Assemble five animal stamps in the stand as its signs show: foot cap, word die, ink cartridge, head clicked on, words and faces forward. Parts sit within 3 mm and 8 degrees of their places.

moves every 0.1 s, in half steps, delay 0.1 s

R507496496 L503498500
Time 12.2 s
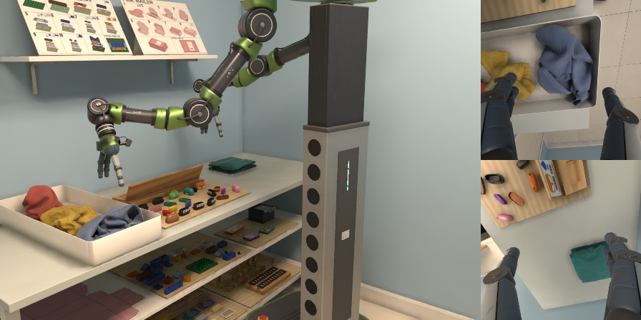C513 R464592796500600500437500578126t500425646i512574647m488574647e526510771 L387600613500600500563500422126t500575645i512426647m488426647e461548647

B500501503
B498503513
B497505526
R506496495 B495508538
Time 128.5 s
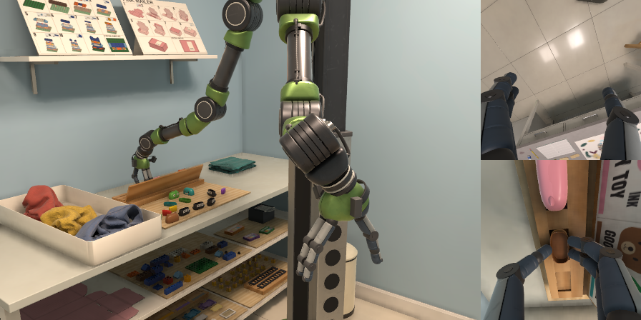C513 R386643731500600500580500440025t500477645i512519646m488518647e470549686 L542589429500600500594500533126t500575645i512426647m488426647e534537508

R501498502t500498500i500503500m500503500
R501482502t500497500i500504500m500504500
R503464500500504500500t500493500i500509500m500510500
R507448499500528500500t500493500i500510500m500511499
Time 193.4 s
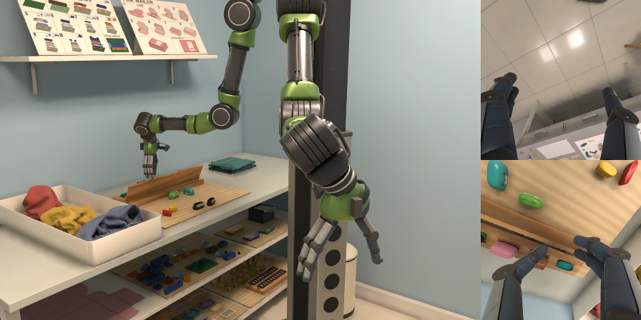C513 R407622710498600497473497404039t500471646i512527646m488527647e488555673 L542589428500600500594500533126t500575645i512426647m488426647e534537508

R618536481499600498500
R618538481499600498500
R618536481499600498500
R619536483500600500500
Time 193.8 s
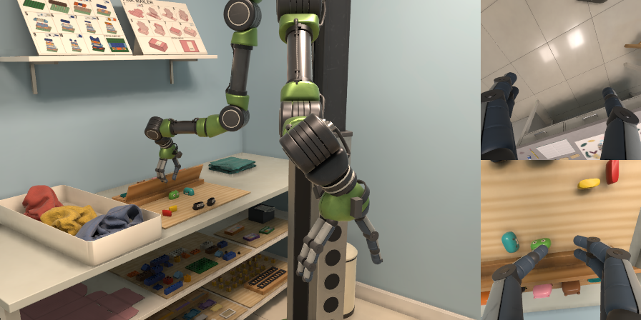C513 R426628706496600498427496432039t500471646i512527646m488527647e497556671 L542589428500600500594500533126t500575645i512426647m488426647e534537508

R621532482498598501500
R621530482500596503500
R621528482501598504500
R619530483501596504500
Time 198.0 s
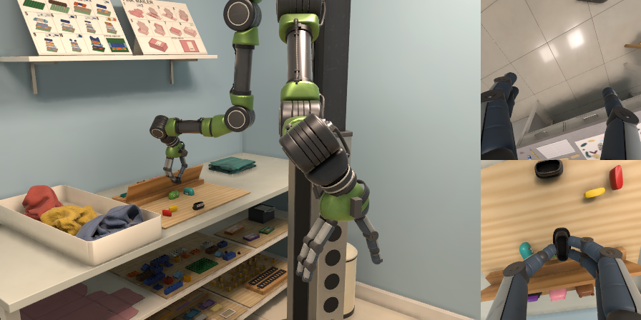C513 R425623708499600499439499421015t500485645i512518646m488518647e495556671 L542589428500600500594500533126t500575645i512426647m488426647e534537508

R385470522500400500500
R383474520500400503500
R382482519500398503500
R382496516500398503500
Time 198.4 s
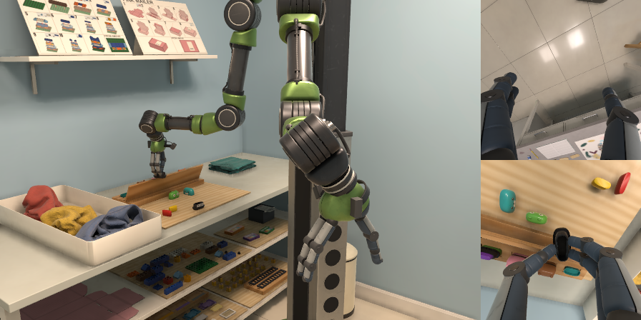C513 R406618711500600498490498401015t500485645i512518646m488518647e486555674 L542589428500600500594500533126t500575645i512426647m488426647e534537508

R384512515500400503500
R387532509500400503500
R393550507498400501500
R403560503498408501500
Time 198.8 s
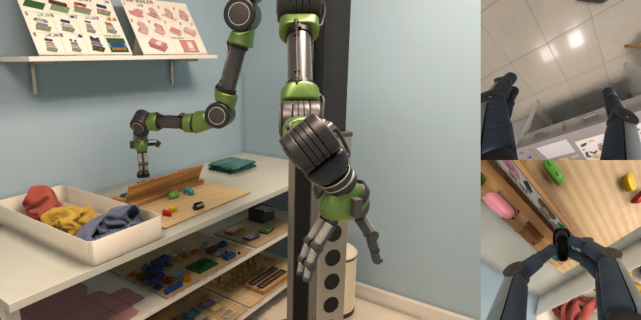C513 R387621713501600498544498410015t500485645i512518646m488518647e476552677 L542589428500600500594500533126t500575645i512426647m488426647e534537508

R416562500500422503500
R436552499500444503500
R457538499500468503500
R477522498
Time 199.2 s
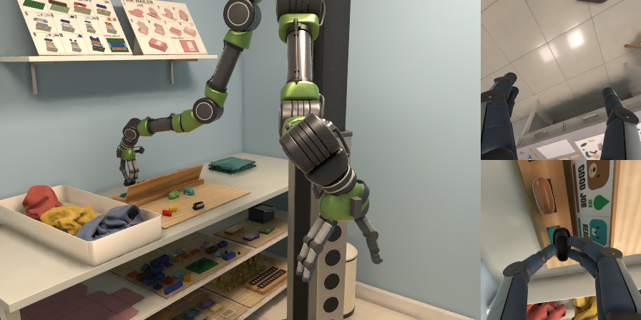C513 R374630713502600499577498436015t500485645i512518646m488518647e465548680 L541589429500600500594500533126t500575645i512426647m488426647e534537508

R492510499
R498504501498498501500
R501500502
hold
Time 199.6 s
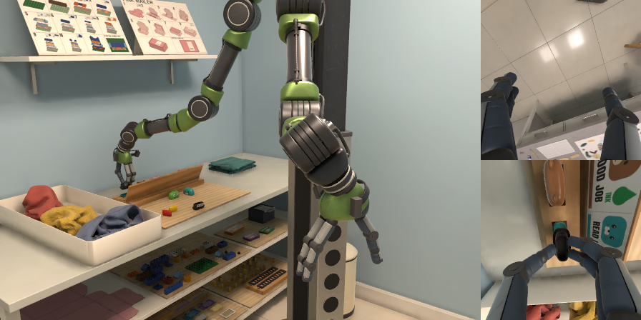C513 R372632713501600499579498439015t500485645i512518646m488518647e463547681 L542589429500600500594500533126t500575645i512426647m488426647e534537508

hold
hold
hold
R501518504500498500500
R501536504
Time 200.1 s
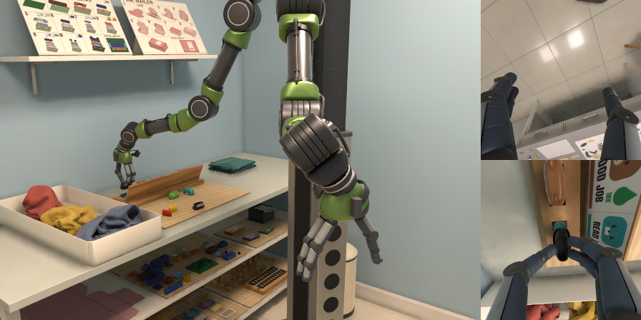C513 R372632713501600499580498439015t500485645i512518646m488518647e463547681 L542589429500600500594500533126t500575645i512426647m488426647e534537508

R501546504
R500542503
R500532503
R501524502
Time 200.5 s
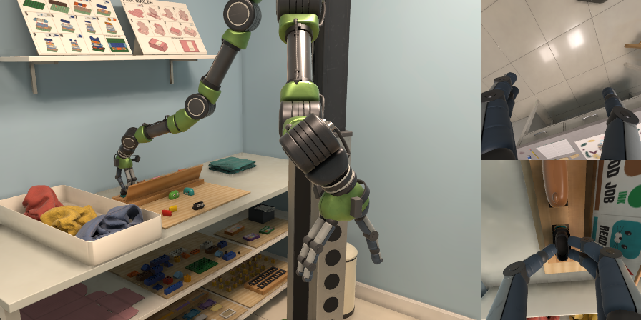C513 R371639714501600499580498440015t500485645i512518646m488518647e459545682 L542589429500600500594500533126t500575645i512426647m488426647e534537508

R501514502
R504510502
hold
hold
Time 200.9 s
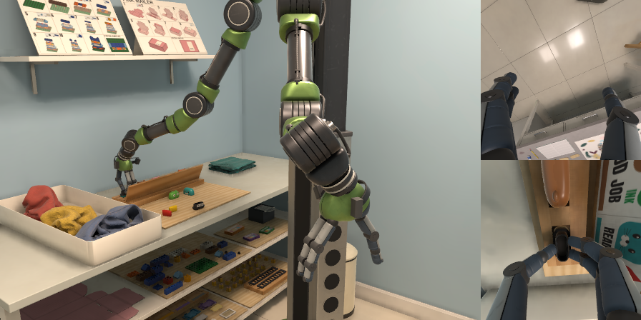C513 R371640714501600499580499440015t500486645i512518646m488518647e458544683 L542589428500600500594500533126t500575645i512426647m488426647e534537508

R504502502t500507498i500493498m500493498
R504500502t500502499i500498499m500497499
Rt500499500i500501500m500501500
R501498502t500498500i500502500m500502500
R501484502t500497500i500503500m500503500
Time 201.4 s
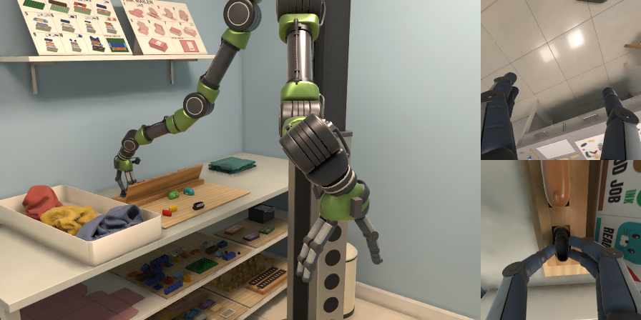C513 R371640714501600499580498440019t500484646i512520646m488519647e459545682 L542589428500600500594500533126t500575645i512426647m488426647e534537508

R503468500500502500500t500496500i500504500m500504500
R510442494500514500500t500492500i500505500m500505500
R524422482500528500500t500494500i500502500m500503500
R546416464500546500500
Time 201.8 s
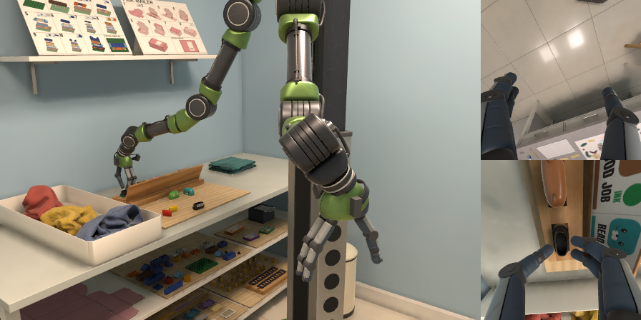C513 R372633713501600498576498435030t500477646i512524646m488524647e464548680 L542589429500600500594500533126t500575645i512426647m488426647e534537508

R565420447500558500500
R582438430500566500500
R592458422502570499500
R598484417502570499500
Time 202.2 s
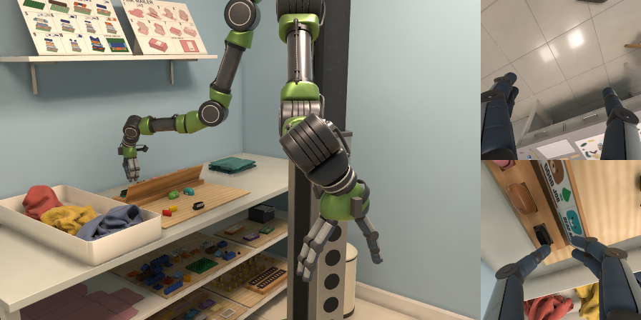C513 R384622702500600498551499414031t500476646i512524646m488524647e477553674 L542589428500600500594500533126t500575645i512426647m488426647e534537508

R599506419502570499500
R599526419502570499500
R596538421502572499500
R594548423500570500500
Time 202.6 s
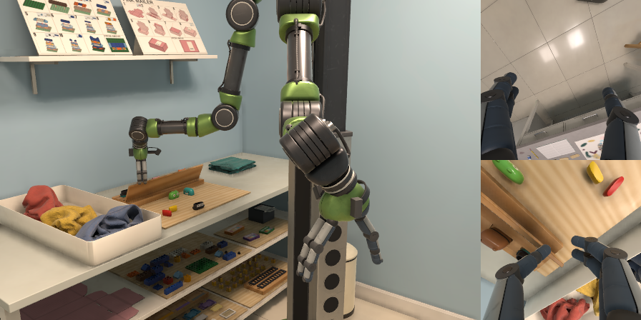C513 R399625689500600499515499401031t500476646i512524646m488524647e487555670 L542589428500600500594500533126t500575645i512426647m488426647e534537508

R593554424500570500500
R593558424500570500500
R591556425500568497500
R585552430500564497500
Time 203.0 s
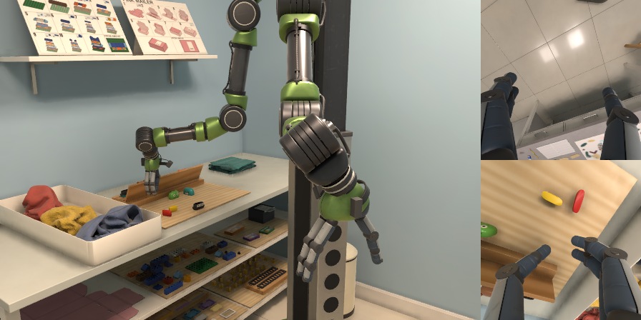C513 R413633676499600500476500403031t500476646i512524646m488524647e493556668 L542589428500600500594500533126t500575645i512426647m488426647e534537508

R575546439500554497500
R556536455499538498500
R538524470
R521514485
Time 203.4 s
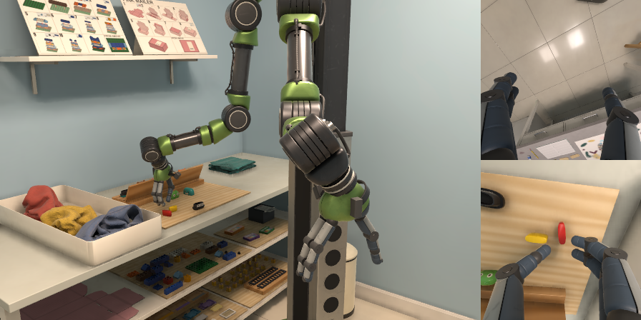C513 R423640667500600500453500412031t500476646i512524646m488524647e495556668 L542589428500600500594500533126t500575645i512426647m488426647e534537508

R510506494
hold
hold
hold
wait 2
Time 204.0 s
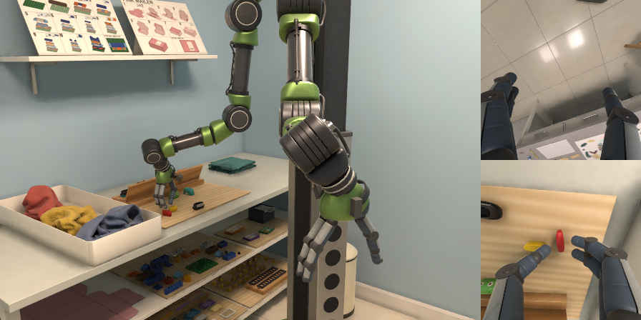C513 R424640666500600500452500412031t500476646i512524646m488524647e496556668 L542589428500600500594500533126t500575645i512426647m488426647e534537508

R503518503t500505500i500496500m500495500
R501534504500498500500
R501544504t500505500i500496500m500495500
R501538504t500505500i500496500m500495500
R503526503t500505500i500496500m500495500
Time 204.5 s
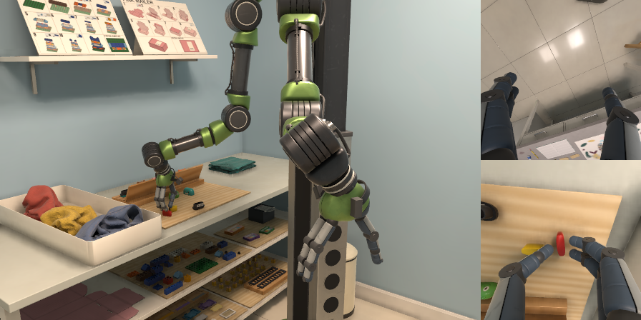C513 R424645666500600500453500412022t500481646i512520646m488519647e493556667 L542589428500600500594500533126t500575645i512426647m488426647e534537508

Rt500505500i500496500m500495500
Rt500505500i500496500m500495500
Rt500505500i500496500m500495500
Rt500500499i500496501m500499500
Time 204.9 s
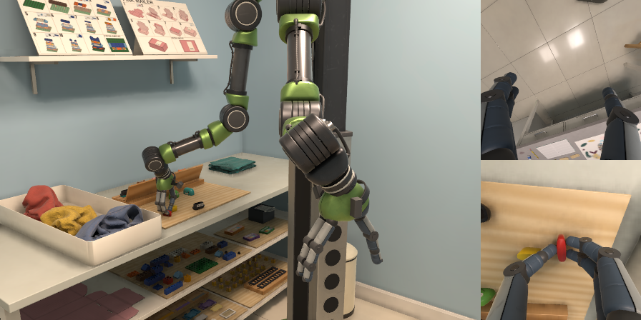C513 R425648666500600500453500412012t500486646i512516646m488514647e493556667 L542589428500600500594500533126t500575645i512426647m488426647e534537508

Rt500502499i500501500m500498499
Rt500505498i500498499m500496498
Rt500509497i500496498m500493498
R500492503
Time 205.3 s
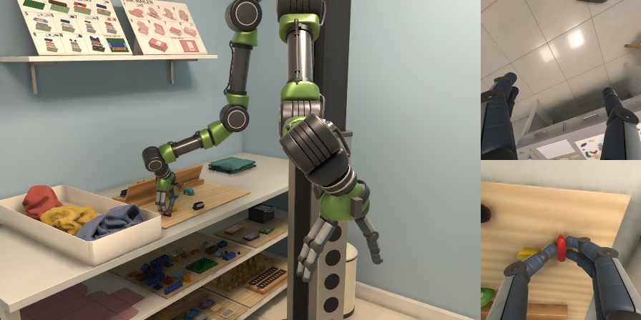C513 R425648666500600500453500412010t500487645i512515647m488514647e493556667 L542589428500600500594500533126t500575645i512426647m488426647e534537508

R497478505i500495498
R488458513500492500500t500506498m500493497
R472438526500478500500
R457426542500462500500
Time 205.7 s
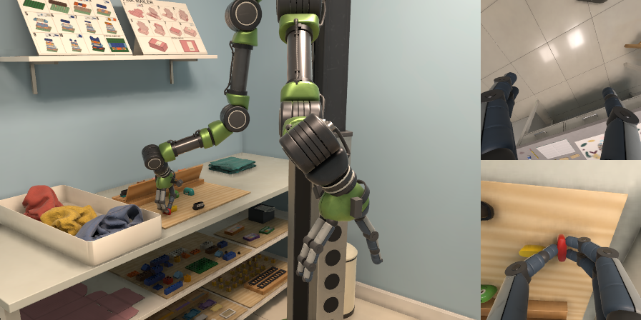C513 R423644667500600500455500411009t500488645i512515646m488513647e494556668 L542589428500600500594500533126t500575645i512426647m488426647e534537508

R439422557500448500500
R426424568498438501500
R419428574498434501500
R415434580500430500500
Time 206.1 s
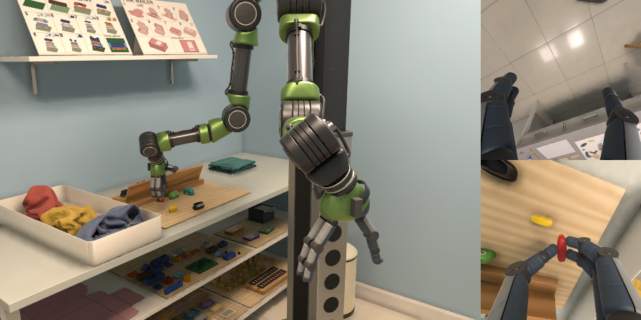C513 R414632676500600499482499402009t500487645i512515646m488513647e494556669 L542589428500600500594500533126t500575645i512426647m488426647e534537508

R415440582500430500500
R412446585501430502500
R411452586501430502500
R408464586500430500500
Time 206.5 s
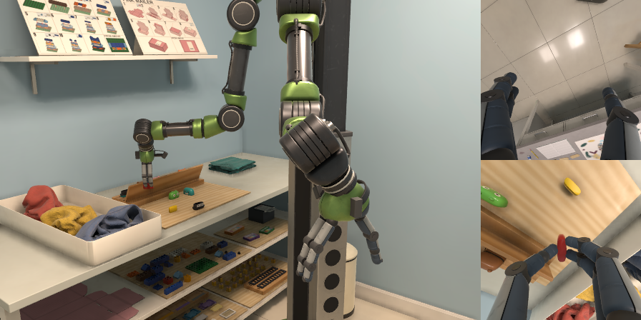C513 R400623688501600498520498402009t500487645i512515646m488513647e488555670 L542589428500600500594500533126t500575645i512426647m488426647e534537508

R406482587500430500500
R406504587500430500500
R408528586498430501500
R415544580498436501500
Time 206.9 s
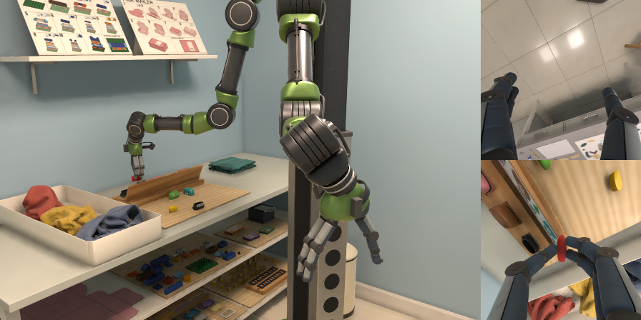C513 R385620702502600498556497417009t500487645i512515646m488513647e476553675 L542589428500600500594500533126t500575645i512426647m488426647e534537508

R428552569498444501500
R446546554500460503500
R466534534500476503500
R483520520
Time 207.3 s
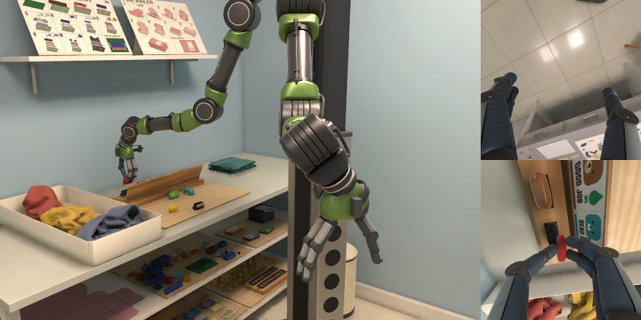C513 R374628713503600498577497437009t500487645i512515646m488513647e465548680 L541589429500600500594500533126t500575645i512426647m488426647e534537508

hold
hold
R501500502500500500500
hold
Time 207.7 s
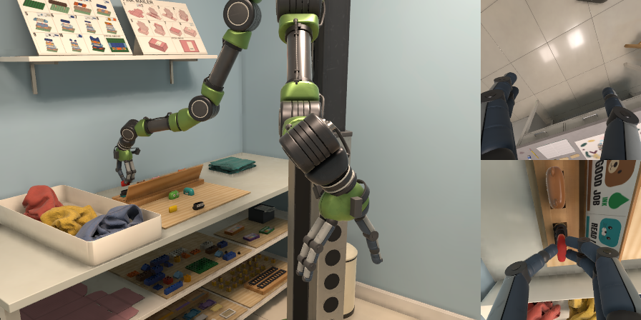C513 R372629714502600498579497439009t500487645i512515646m488513647e464547681 L542589429500600500594500533126t500575645i512426647m488426647e534537508

R500500500
hold
hold
hold
hold
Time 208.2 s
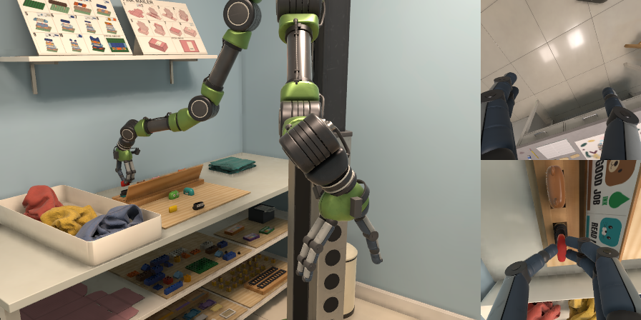C513 R372630714502600498579497439009t500487645i512515646m488513647e464547681 L542589429500600500594500533126t500575645i512426647m488426647e534537508

hold
R503516503500492500500
R504530505499484498500
R504536505
R503532503500490500500
R501526502
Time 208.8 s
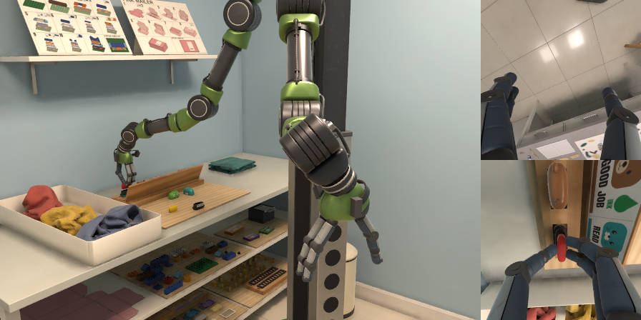C513 R372634714503600498583496444009t500487645i512515646m488513647e462546682 L542589429500600500594500533126t500575645i512426647m488426647e534537508

R501520502
R503514500
hold
hold
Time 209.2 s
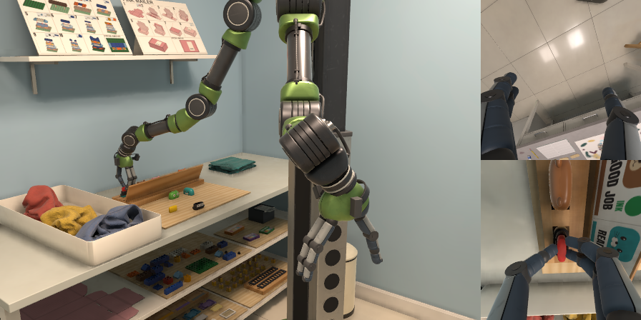C513 R372637714503600499584497445009t500487645i512515646m488513647e461546682 L542589429500600500594500533126t500575645i512426647m488426647e534537508

hold
Rt500505499i500496499m500496499
R501500502t500502500i500499500m500498500
Rt500499500i500501500m500501500
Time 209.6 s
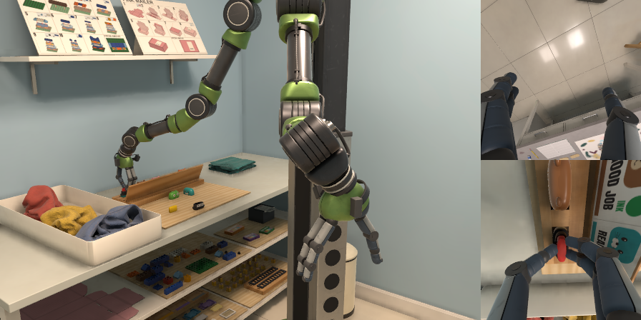C513 R372637714503600499584497445010t500487646i512515646m488514647e461546682 L542589429500600500594500533126t500575645i512426647m488426647e534537508

R501498502t500498500i500502500m500502500
R501482502t500497499i500503499m500503499
R504464502500502500500t500496500i500505500m500504500
R518440500500518500500t500487500i500512500m500511500
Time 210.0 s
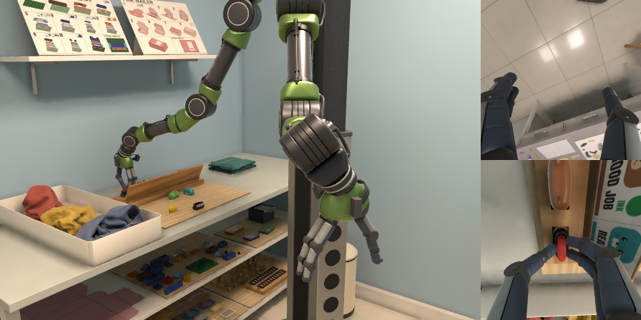C513 R372636714503600499584497445015t500485646i512517646m488516647e462547682 L542589429500600500594500533126t500575645i512426647m488426647e534537508

R538426499500536500500t500480500i500519501m500518500
R568424497500558500500t500475499i500525500m500524499
R595432495501572502500t500480500i500518500m500520500
R615448494501582502500
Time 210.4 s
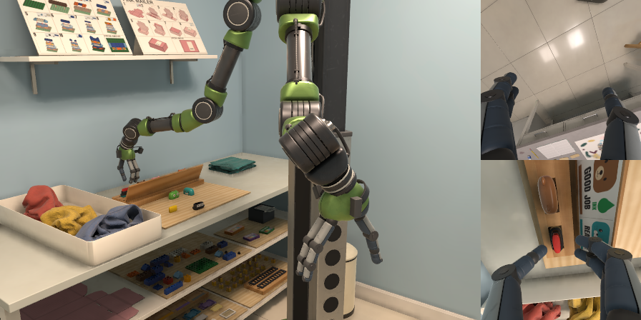C513 R379625714502600498571497430058t500462646i512538647m488536647e473551678 L542589429500600500594500533126t500575645i512426647m488426647e534537508

R627464495503586500500t500495500
R631482499503588500500i500501500
R632498504502588499500
R628520512502588499500
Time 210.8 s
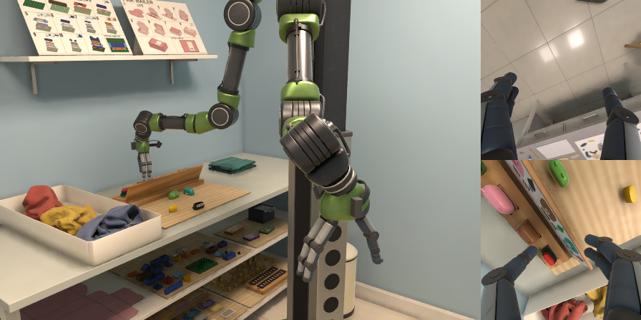C513 R398620712500600498532498405073t500454646i512544647m488544647e488555673 L542589428500600500594500533126t500575645i512426647m488426647e534537508

R620540521502588499500
R601566535502588499500
R577584548502586499500
R552592553503580497500
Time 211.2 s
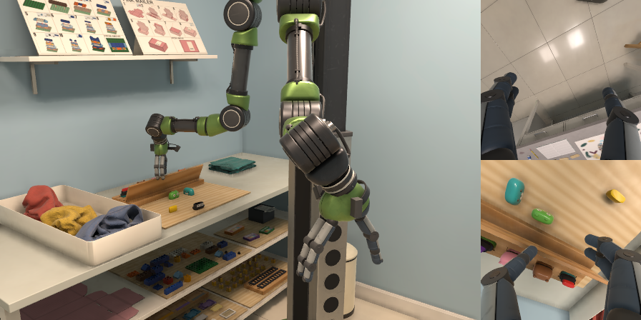C513 R417626715500600499484499401073t500454646i512544647m488544647e494556672 L542589428500600500594500533126t500575645i512426647m488426647e534537508

R534588550503570497500
R521568540502548499500
R513548528
hold
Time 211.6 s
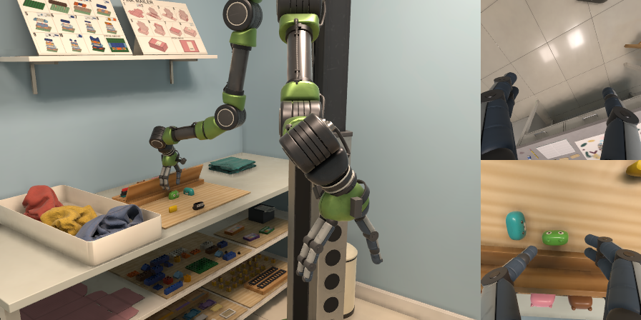C513 R422640722500600500450500414073t500454646i512544647m488544647e488555676 L541589429500600500594500533126t500575645i512426647m488426647e534537508

R505512509500504500500
hold
hold
hold
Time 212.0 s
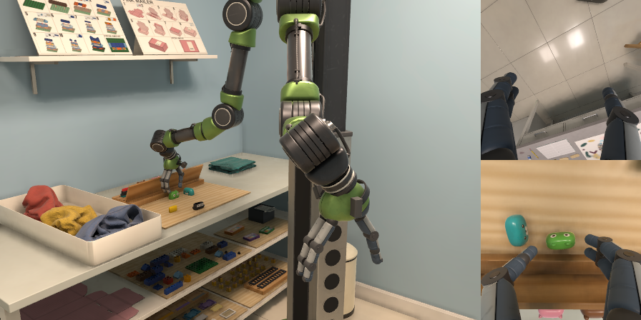C513 R423642724500600500447500415073t500454646i512544647m488544647e487555676 L542589428500600500594500533126t500575645i512426647m488426647e534537508

hold
hold
R501516502t500505500i500495500m500496500
R500534503
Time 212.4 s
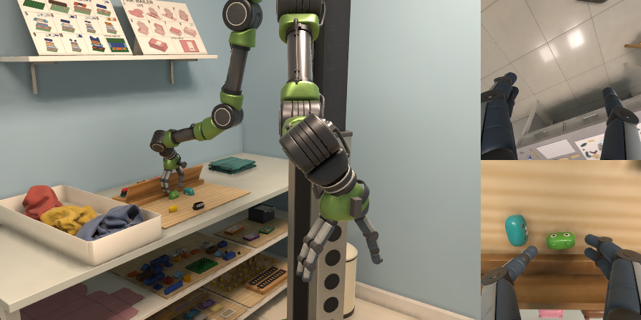C513 R423642724500600500447500415072t500455646i512544647m488544647e487555677 L542589429500600500594500533126t500575645i512426647m488426647e534537508

R500542503t500505500i500495500
R500540503501502502500t500505500i500495500m500495500
R501526502t500505500i500495500
Rt500505500i500495500m500495500
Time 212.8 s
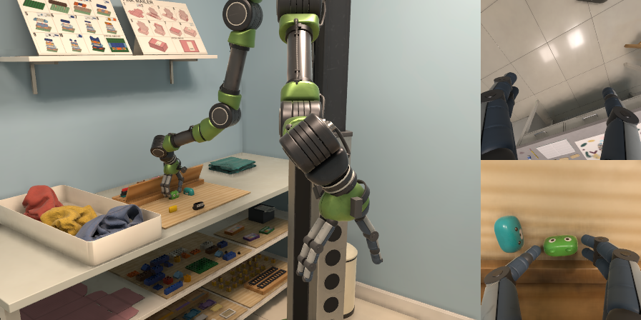C513 R422648724500600500447500415059t500462646i512537647m488539647e484554678 L542589429500600500594500533126t500575645i512426647m488426647e534537508

Rt500505500i500495500m500495500
Rt500505500i500495500m500495500
Rt500505500i500495500m500494500
Rt500500499i500499500m500494500
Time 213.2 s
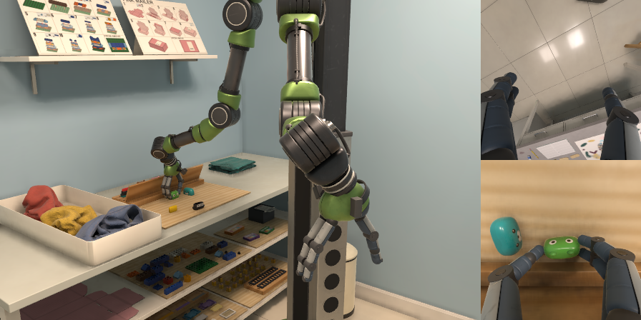C513 R423649724500600501447500416050t500466646i512533647m488533647e484554678 L542589428500600500594500533126t500575645i512426647m488426647e534537508

Rt500503499i500498499m500498499
Rt500509498i500494498m500495498
Rt500514497i500491498m500492498
Rt500515497i500490498m500490498
R506494500i500489498
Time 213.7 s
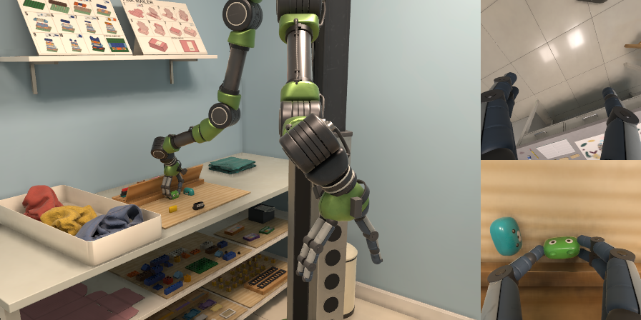C513 R423649724500600501447500415048t500467645i512533646m488533647e484554678 L542589429500600500594500533126t500575645i512426647m488426647e534537508

R513484497
R523482493500516500500
R531486490500544500500
R537494485499574498500
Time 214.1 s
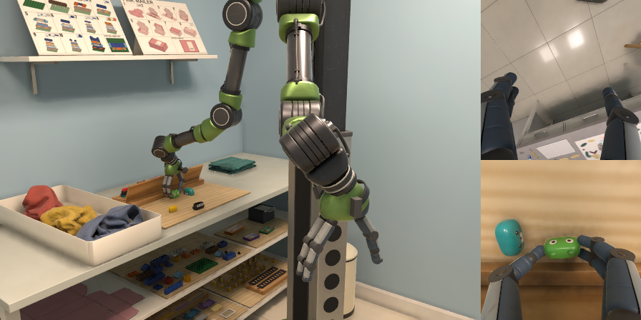C513 R425647723500600501443500418048t500468645i512533646m488533647e487555677 L542589429500600500594500533126t500575645i512426647m488426647e534537508

R541502484499596498500
R537506485499602498500
R532512488499594498500
R523514493499572498500
